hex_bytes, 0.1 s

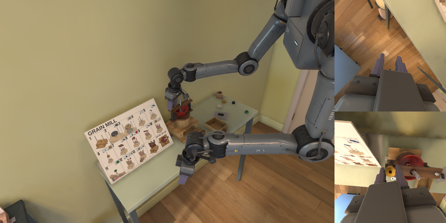R -35 690 983, -17 98 12, 58 0 81, 29. L -1 742 537, -25 97 5, 19 0 98, 34. Base. Camera 908, -5 59 80, 100 9 0

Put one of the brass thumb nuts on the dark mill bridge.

80080080080080080095D800800800800800800A2C800800800
